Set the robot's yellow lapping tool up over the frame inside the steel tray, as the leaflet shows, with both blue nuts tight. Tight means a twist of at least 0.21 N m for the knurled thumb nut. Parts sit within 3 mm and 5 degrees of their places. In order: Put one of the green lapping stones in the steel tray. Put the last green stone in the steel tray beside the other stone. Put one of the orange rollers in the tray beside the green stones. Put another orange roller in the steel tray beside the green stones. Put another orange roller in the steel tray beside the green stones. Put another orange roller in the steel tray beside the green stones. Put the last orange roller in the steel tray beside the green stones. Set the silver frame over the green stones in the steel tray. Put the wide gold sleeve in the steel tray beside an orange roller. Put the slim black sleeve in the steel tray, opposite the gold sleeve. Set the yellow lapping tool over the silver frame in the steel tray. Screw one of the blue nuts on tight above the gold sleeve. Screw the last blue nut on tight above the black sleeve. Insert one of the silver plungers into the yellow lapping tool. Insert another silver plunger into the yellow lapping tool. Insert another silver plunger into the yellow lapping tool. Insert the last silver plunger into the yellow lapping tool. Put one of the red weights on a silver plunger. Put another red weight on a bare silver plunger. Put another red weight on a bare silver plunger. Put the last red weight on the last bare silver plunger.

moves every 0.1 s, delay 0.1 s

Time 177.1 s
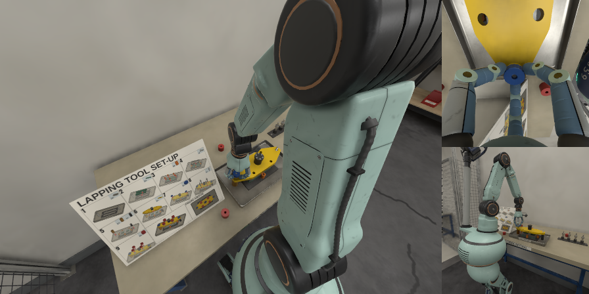C550 R515652338500600500501500400026t500476646i518510647m484509647e527515293

R500500500500523500500
R500500500500544500500t500510496
R500500500500553501500t500511496i484491492m514492492
R500500500500554501500t500513495i482490491m516491491
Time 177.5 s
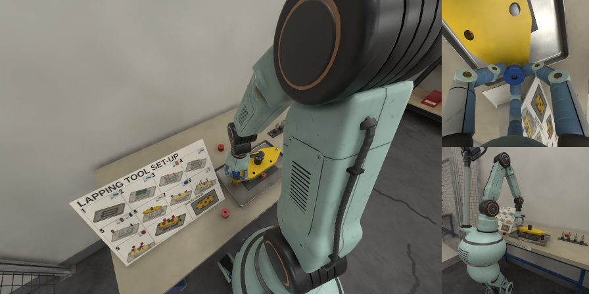C550 R515652338500600500466500406026t500476646i518510647m484509647e527515293

R501500499500554500500t500514494i481489489m518490489
R501500499500554500500t500515494i480489489m520490489
R501500499500554500500
R501500499500555501500i481489489
